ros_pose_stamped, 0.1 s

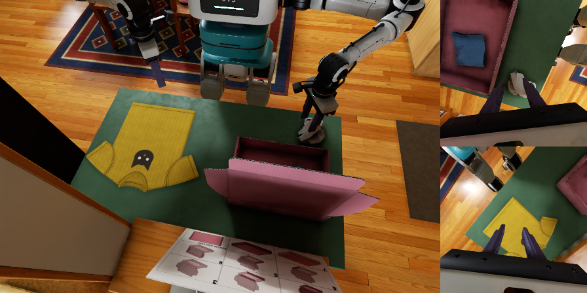R 410 -190 272, 0 0 -100, 82 57 0, 48. L 399 340 133, 1 0 -100, -89 -46 0, 51. Base. Camera 968 180 903, -46 -15 -87, -22 97 -5
right_pose: {position: {x: 0.4095, y: -0.1900, z: 0.2720}, orientation: {x: -0.463, y: -0.886, z: -0.001, w: 0.000}}
right_gripper: {position: 0.0482}
left_pose: {position: {x: 0.3991, y: 0.3397, z: 0.1331}, orientation: {x: -0.855, y: 0.518, z: -0.003, w: 0.000}}
left_gripper: {position: 0.0515}
base: {forward: 0.0000, left: 0.0000, turn_left: 0.000}

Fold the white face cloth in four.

right_pose: {position: {x: 0.4096, y: -0.1900, z: 0.2719}, orientation: {x: -0.463, y: -0.886, z: 0.000, w: 0.000}}
left_pose: {position: {x: 0.3817, y: 0.3442, z: 0.1272}, orientation: {x: -0.864, y: 0.503, z: 0.002, w: 0.000}}
